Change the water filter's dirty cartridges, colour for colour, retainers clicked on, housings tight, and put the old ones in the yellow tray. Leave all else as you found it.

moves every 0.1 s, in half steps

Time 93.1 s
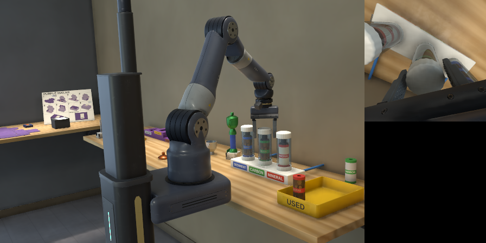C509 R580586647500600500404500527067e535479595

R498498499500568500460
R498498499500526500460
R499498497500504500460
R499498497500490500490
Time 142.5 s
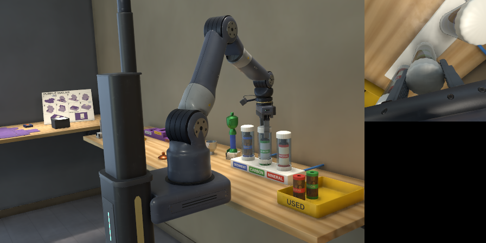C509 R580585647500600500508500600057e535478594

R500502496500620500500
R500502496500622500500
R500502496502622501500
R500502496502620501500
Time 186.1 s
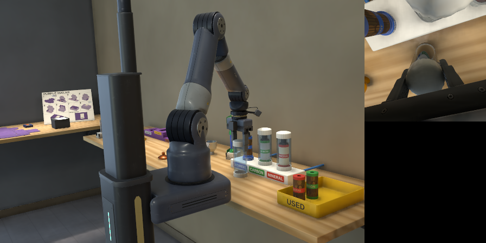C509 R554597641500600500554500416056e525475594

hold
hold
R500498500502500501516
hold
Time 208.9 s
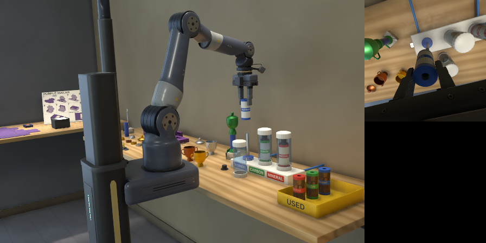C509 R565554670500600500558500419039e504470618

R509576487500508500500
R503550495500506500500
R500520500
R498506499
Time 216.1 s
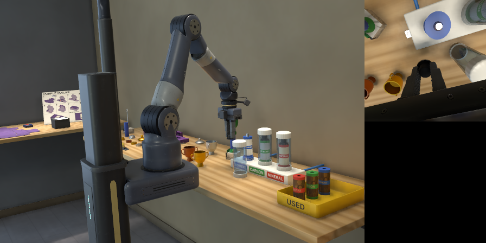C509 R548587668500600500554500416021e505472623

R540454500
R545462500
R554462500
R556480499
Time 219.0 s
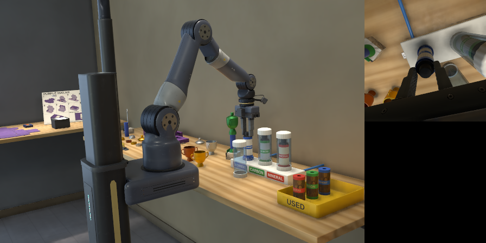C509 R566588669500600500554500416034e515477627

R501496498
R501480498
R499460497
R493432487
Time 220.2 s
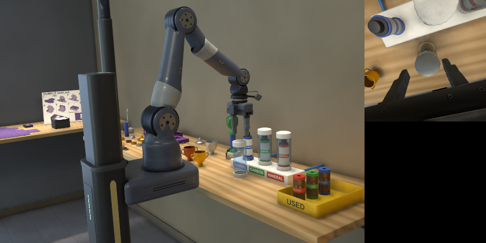C509 R554581642500600501554501416070e500467609

hold
R500500500
hold
hold
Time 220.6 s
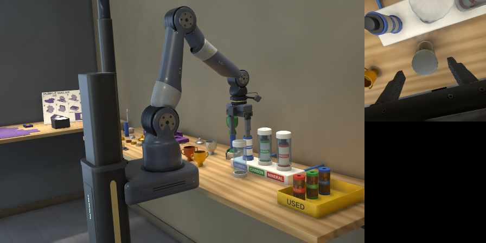C509 R554582641500600500555500416084e500467609

hold
R498514499500500500488
R498530499
R498550499
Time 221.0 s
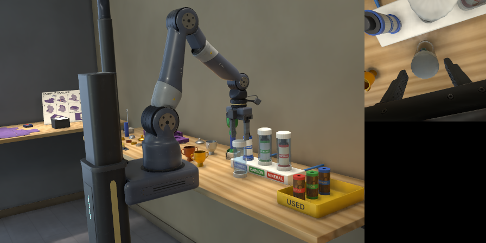C509 R554586641500600500555500416072e502468610

R496562498
R496556498
R498538499
R498520499
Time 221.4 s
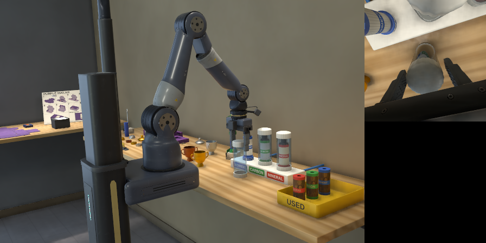C509 R553597641500600500555500416072e509471615

R499506497500500500481
hold
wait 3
R498498499500500500495
hold
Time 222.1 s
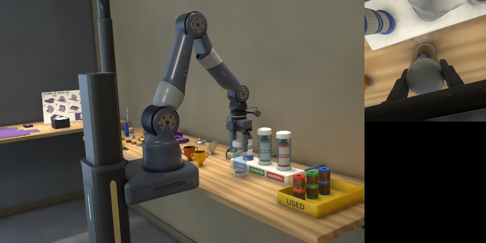C509 R553597641500600500555500416057e510471615

hold
hold
R500484500
R500470500500498500500
R499462497500486500500
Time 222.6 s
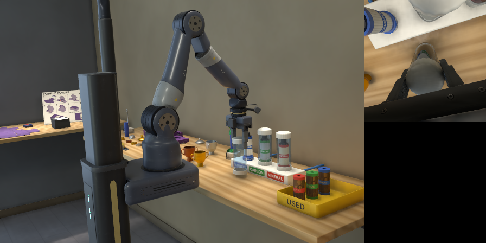C509 R553593641500600500556500417057e507470614

R499460497500468500500
R502448501500440500500
R503434504500414500500
R502426505500400500500
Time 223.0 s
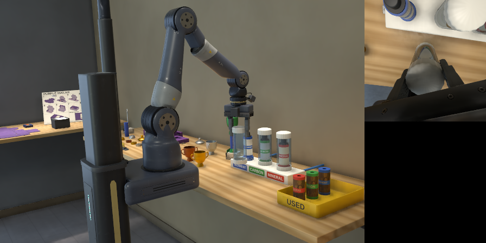C509 R553583641500600500585500447057e500467610

R504422509501394498500
R506422514500394500500
R509424518498392499500
R513428527498392499500
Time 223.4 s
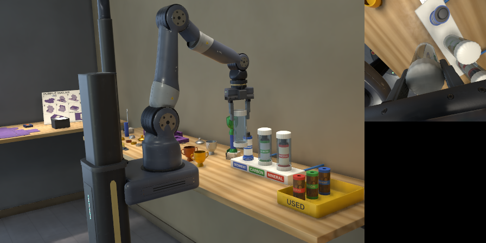C509 R555564645500600500594500534057e493465606

R516434535500394500500
R522442546502392501500
R525452553500392500500
R528462561500390500500
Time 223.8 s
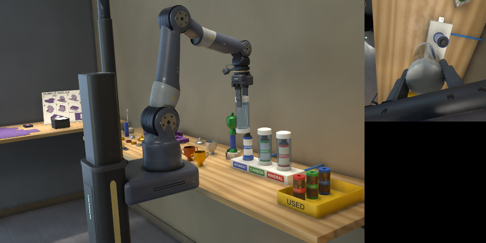C509 R560552656500600499541501591057e495466609

R530472562501392498500
R531488560503398499500
R526504551502410501500
R515518532500432500500
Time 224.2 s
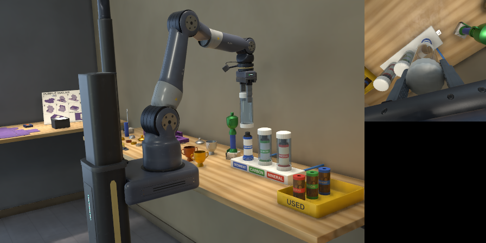C509 R566551668499600500470500596057e503469616

R505520512501456498500
R500512500501478498500
hold
hold
hold
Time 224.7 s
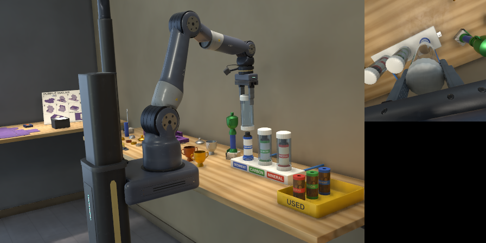C509 R566553669500600500457500590057e504470618

R499514497
R497532496
R497556496
R499578497
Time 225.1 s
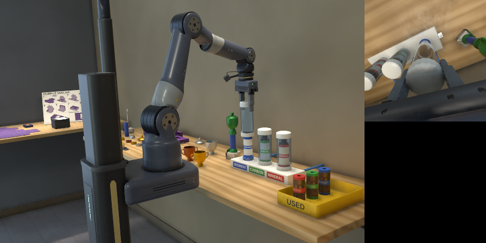C509 R566563669500600500457500590057e505471619

R499590497
R499588497
R499574497
R499556497
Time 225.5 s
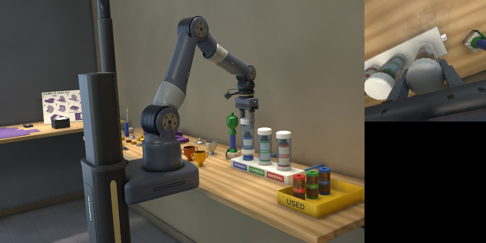C509 R566579669500600500457500590057e511475624

R499540497
R499524497
R498510499
hold
hold
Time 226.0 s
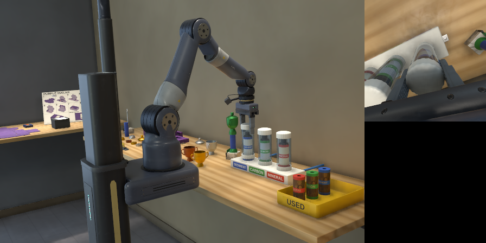C509 R566585669500600500457500590057e514476626

R499504497502550501500
R499504497501600503500
R499504497501618503500
R499504497502618501500
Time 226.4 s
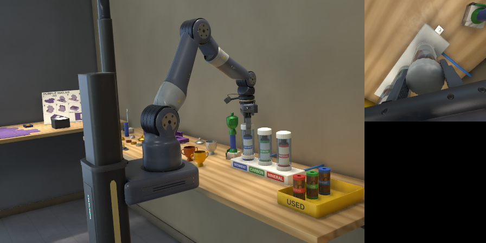C509 R566585669500600500513500599057e514476626

R499504497502620501500
R499504497502620501500
R499504497502622501500
R499504497502620501500
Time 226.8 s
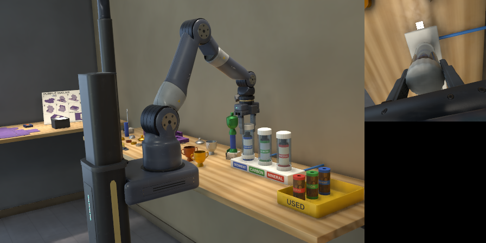C509 R566585669500600499580500561057e514476626

R499504497502620501500
R499504497502622501500
R499504497502620501500
R499504497500620500500
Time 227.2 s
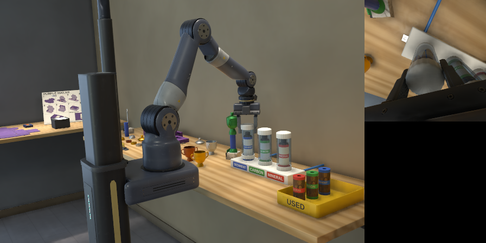C509 R566585669500600500597500476057e514476626

R499504497500620500500
R499504497502618501500
R499504497502620501500
R499504497502622501500
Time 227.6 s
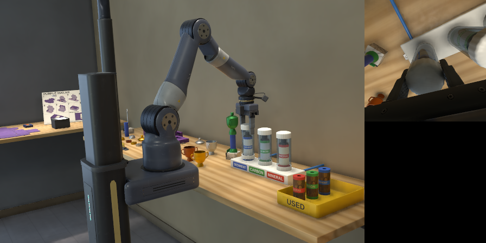C509 R566585669500600500532500405057e514476626

R499504497502620501500
R499504497502620501500
R499504497502622501500
R499504497502622501500
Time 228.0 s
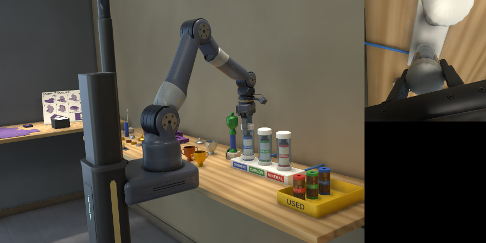C509 R566585669500600499446500416057e514476626

R499504497502620501500
R499504497502620501500
R499504497502620501500
R499504497502622501500
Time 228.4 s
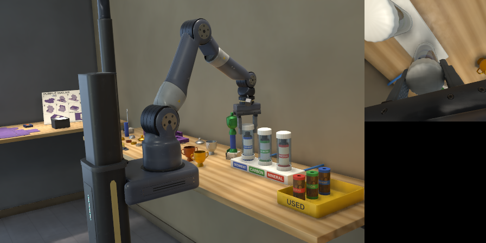C509 R566585669500600500402500478057e514477626

R499504497500620500500
R499504497500612500500
R499504497500572500500
hold
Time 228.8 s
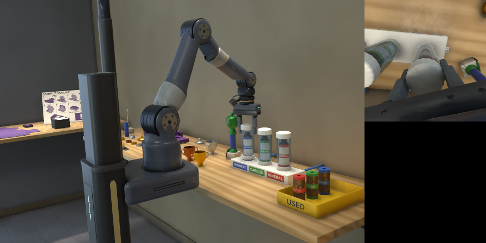C509 R566585669500600500419500559057e514476626

hold
R499504497500502500500
hold
hold
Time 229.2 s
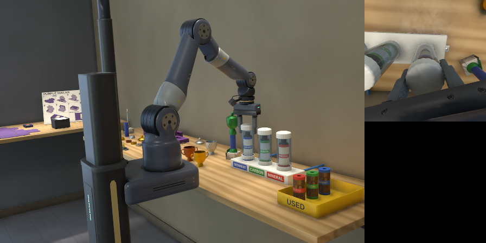C509 R566585669500600500421500561057e514476626

R499502497500500500510
R499500497500490500500
R499498497500450500500
R499496497500406500500
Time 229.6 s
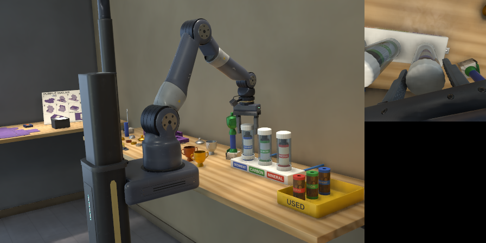C509 R566586669500600500416500555067e514477626

R500498500500384500500
R500498500501384498500
R498498499500382500500
R499498497500382500500
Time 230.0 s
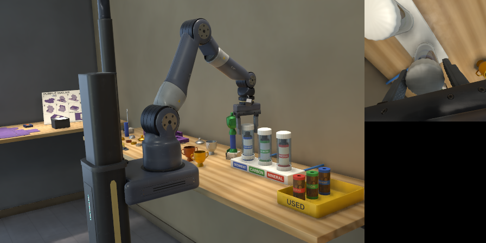C509 R566585669500600500403500474067e514476626

R501500498500380500500
R499498497500380500500
R498498499500382500500
R498498499500380500500
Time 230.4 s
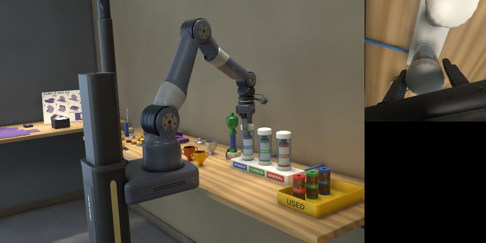C509 R566585669500600500460500408067e514476626

R500500500500382500500
R501500498500382500500
R499500497500380500500
R499498497500382500500
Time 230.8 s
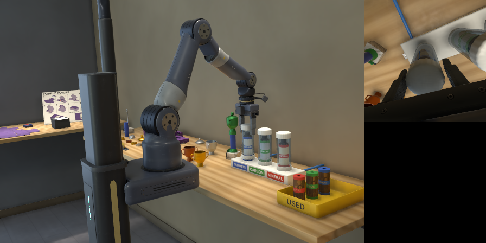C509 R566585669500600500547500412067e514477626

R498498499500382500500
R499498497500380500500
R499500497500380500500
R499500497500380500500
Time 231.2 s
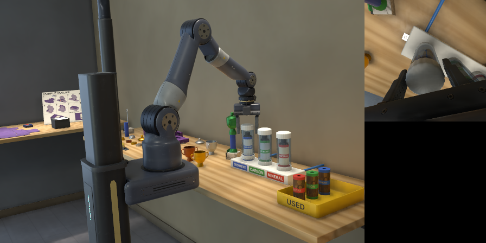C509 R566585669500600500600500492067e514476626

R500500500501382498500
R500498500501382498500
R499498497500380500500
R499498497500380500500
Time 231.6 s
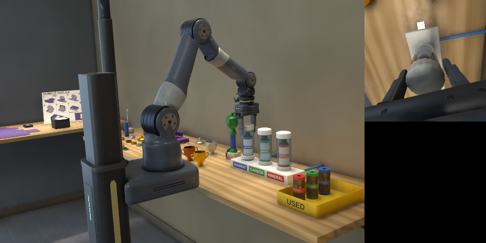C509 R566585669500600500569500573067e514476626

R499500497500382500500
R498498499500380500500
R500498500501382498500
R501498498501388498487
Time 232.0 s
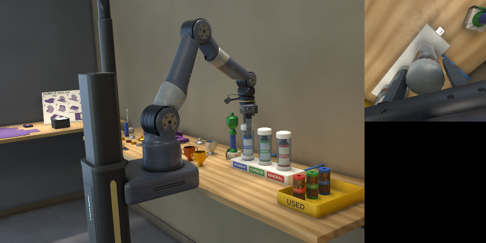C509 R566585669500600500486500599067e514476626

R499500497500432500500
hold
hold
R499500497500508500500
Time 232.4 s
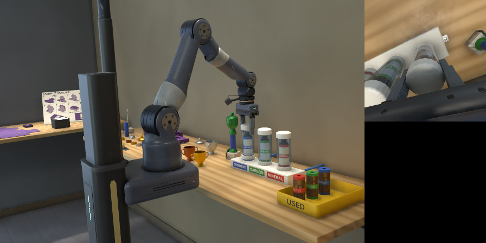C509 R566585669500600500458500591057e514476626

R499500497500550500495
R499500497500594500500
R499500497500614500500
R499500497500618500500
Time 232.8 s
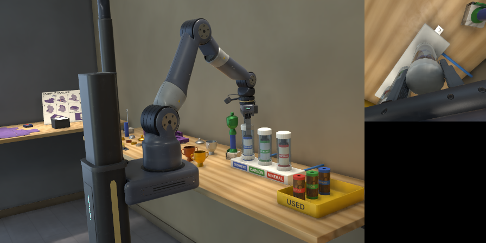C509 R566585669500600500515500599057e514476626

R499500497500618500500
R499500497500620500500
R499500497502620501500
R499500497502620501500
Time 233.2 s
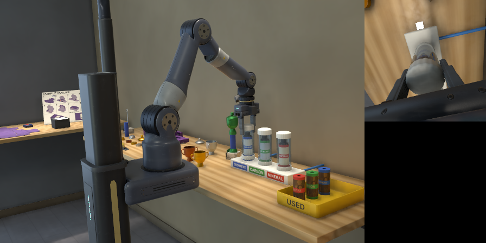C509 R566586669500600500586500551057e514476626

R499500497500620500500
R499500497500618500500
R499500497500618500500
R499500497500620500500
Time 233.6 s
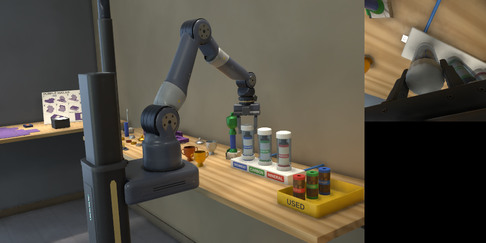C509 R566586669500600500597500475057e514476626

R499500497502620501500
R499500497502620501500
R499500497502620501500
R499500497502618501500
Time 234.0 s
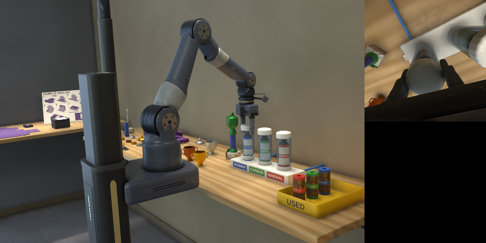C509 R566586669500600500531499405057e514476626

R498500499502618501500
R498500499502618501500
R499500497502620501500
R499500497502620501500
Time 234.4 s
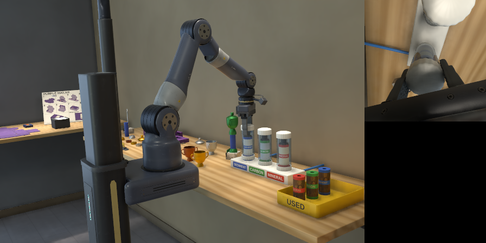C509 R566586669500600499456499410057e514477626

R499500497502620501500
R499500497502618501500
R499500497500620500500
R499500497500620500500
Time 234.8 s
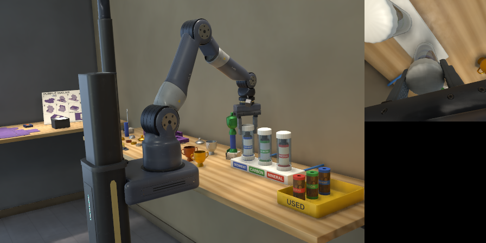C509 R566586669500600500401500490057e514477626

R499500497500618500500
R499500497500612500500
R499500497500568500500
R499500497500526500500
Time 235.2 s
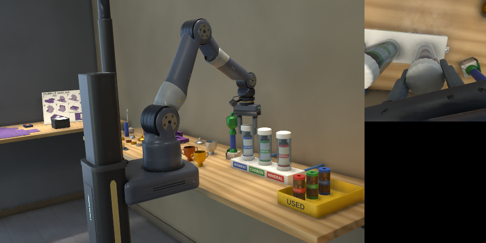C509 R566586669500600500419500559057e514477626

hold
hold
R499500497500500500510
R499500497500490500500
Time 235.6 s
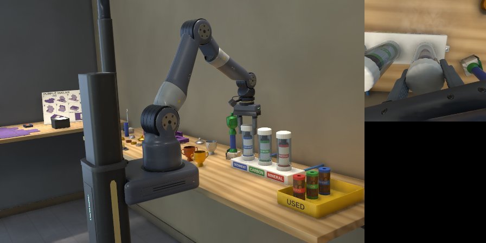C509 R566586669500600500421500561058e514477626

R499498497500448500500
R500498500500406500500
R500498500501386498500
R500498500501382498500
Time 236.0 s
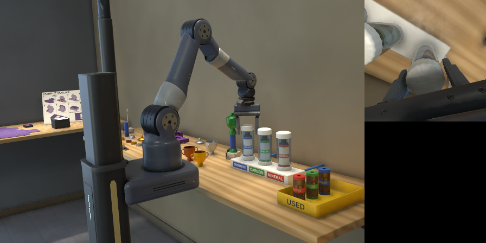C509 R566586669500600500400500507067e514477626

R498498499500380500500
R498500499500382500500
R499500497500382500500
R499498497500382500500
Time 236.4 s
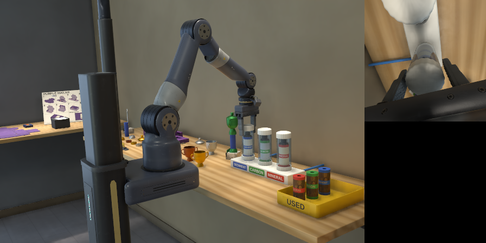C509 R566586669500600500432500427067e514477626

R501498498500380500500
R501498498500382500500
R499500497500382500500
R498500499501382498500
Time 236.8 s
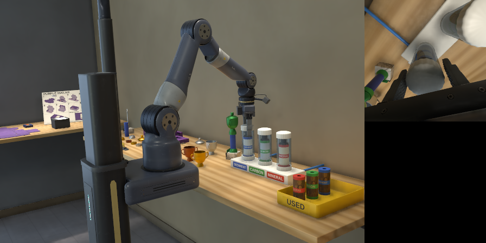C509 R566586669500600500504500400067e514477626

R498498499501382498500
R499498497500384500500
R499498497500380500500
R501500498500380500500
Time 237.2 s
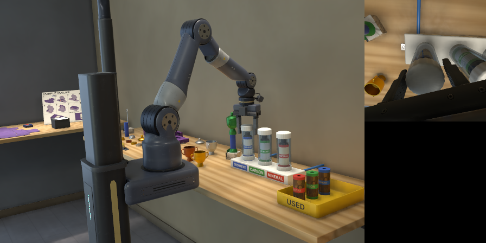C509 R566586669500600500587500450067e514477626

R500498500500382500500
R498498499500380500500
R499500497501382498500
R499500497501384498500
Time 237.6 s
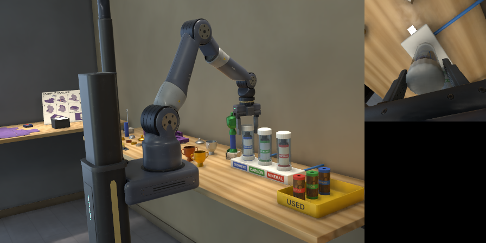C509 R566586669499600500597501525067e514477626

R499498497501382498500
R498498499500382500500
R501498498498380499500
R501500498501380498500
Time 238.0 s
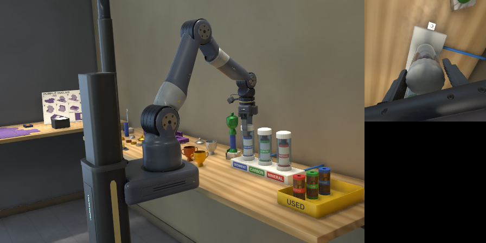C509 R566586669500600500531500595067e514477626

R498500499500382500500
R498498499500390500486
R498498499500430500500
hold
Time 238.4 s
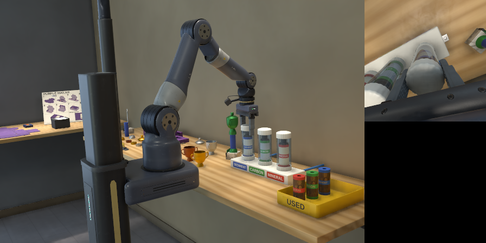C509 R566586669500600500459500591057e514477626

hold
R501498498501510498500
R501500498500550500495
R501500498500594500500
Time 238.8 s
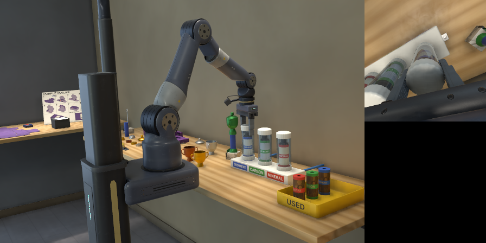C509 R566586669500600500473500596057e514477626

R501500498500614500500
R499500497500618500500
R499500497500620500500
R499500497500618500500
